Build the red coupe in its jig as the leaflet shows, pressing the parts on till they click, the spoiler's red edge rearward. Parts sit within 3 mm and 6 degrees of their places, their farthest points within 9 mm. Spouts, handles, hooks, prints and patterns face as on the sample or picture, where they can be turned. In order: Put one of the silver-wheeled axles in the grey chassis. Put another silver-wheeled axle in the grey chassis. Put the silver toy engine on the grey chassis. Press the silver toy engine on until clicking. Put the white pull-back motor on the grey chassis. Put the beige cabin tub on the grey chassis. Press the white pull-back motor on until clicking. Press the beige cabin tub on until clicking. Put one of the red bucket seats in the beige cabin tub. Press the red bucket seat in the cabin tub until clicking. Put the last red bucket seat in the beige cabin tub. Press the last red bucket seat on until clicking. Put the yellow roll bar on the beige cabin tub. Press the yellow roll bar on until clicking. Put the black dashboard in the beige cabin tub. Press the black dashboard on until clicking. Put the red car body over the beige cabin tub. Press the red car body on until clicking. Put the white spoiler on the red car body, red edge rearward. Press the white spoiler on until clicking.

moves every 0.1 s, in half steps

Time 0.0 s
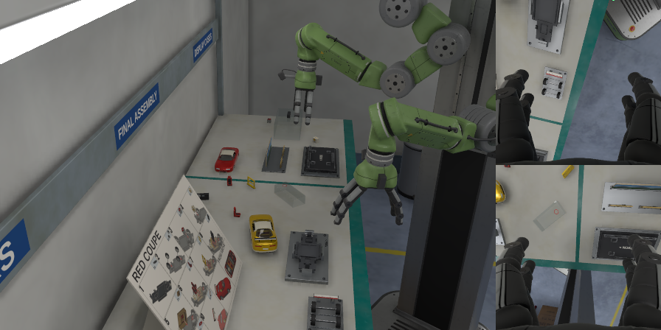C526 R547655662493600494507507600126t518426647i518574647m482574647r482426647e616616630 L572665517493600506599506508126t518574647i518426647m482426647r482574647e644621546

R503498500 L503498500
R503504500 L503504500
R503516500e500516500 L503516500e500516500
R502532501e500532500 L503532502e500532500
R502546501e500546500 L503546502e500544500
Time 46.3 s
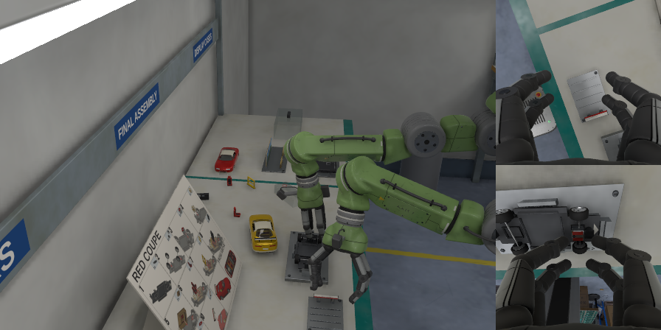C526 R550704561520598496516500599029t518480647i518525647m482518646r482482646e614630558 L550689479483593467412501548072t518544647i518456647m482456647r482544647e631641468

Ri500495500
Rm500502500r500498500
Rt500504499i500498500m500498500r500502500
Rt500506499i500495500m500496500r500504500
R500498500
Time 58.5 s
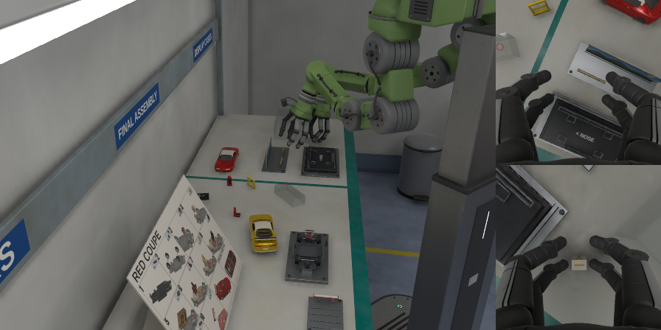C526 R570713748479597484441501581028t518478646i518522647m482522647r482478646e634637701 L540689688464593490473501596072t518544647i518456647m482456647r482544647e588641622

Rt500505500i500495500m500495500r500505500
Rt500501500i500498500m500498500r500501500
Rt500512496i500483494m500483494r500517494
Rt500502500i500498500m500498500r500502500
Rt500509497i500487495m500486495r500513495
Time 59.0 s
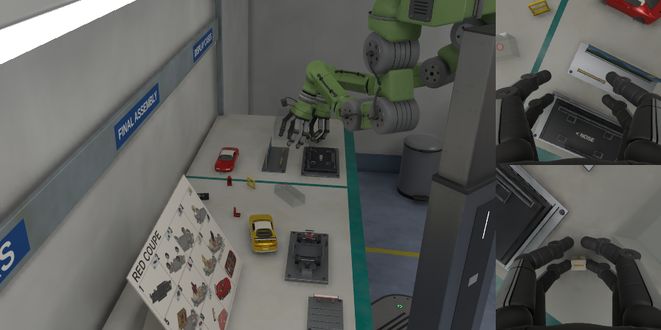C526 R570713748479597484441501581010t518486645i518512645m482517646r482482646e634637701 L540689688464593490473501596072t518544647i518456647m482456647r482544647e588641622

Rt500496502i500506503m500500501r500500501
Ri500505502
R501488498r500500501 L496498492
R501468498 L487500484501500498500
R500444490500496500500 L473500469502500497500
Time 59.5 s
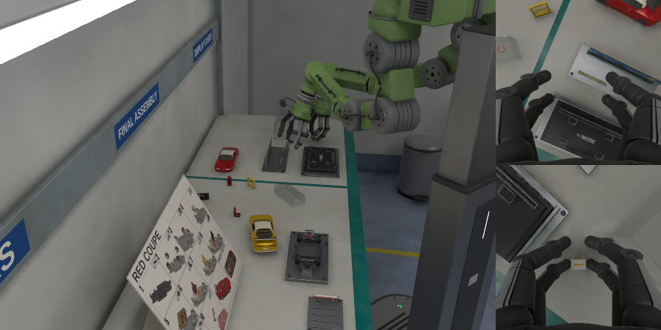C526 R570709748479596484441501581017t518483646i518517647m482518647r482482647e634636701 L539689686465593490473500596072t518544647i518456647m482456647r482544647e588641621

R495422477502488501500r500502500e500496486 L457500450502498494500
R487424452503478500500 L441500434503498492500
R477440428502464497500 L429502423503498492500
R470460408502454497500 L424502417504498491500
R467472401502448497500r500502499 L422502416504498491500
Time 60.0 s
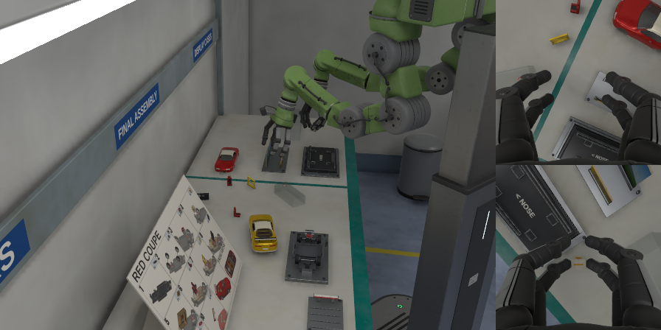C526 R565694732485597482421499562018t518483646i518517647m482518647r482482647e633636693 L522690669473596493472499596072t518544647i518456647m482456647r482544647e585642613

R468480399501448496500m500498499 L424502417501498491500
R467480401500448497500r500503499 L426502418501498491500
R469480405498450499500 L426500418503496492500
R475482414497454500500 L426502418503496492500
R481484430497464500500 L426502418501498491500
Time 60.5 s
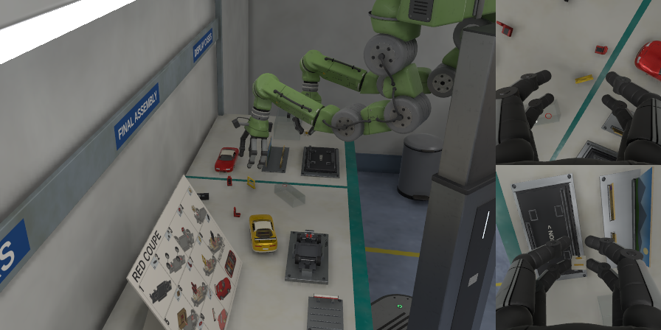C526 R557689708495597478403500523018t518483646i518517647m482518647r482482647e628634684 L503691648481598495469499595072t518544647i518456647m482456647r482544647e579642608

R487490452497476500500m500497499 L424500417501498491500
R494494474498486499500 L426500418503498492500
L427502419503496492500
L427500419503498492500
R503498500 L426500418503498492500
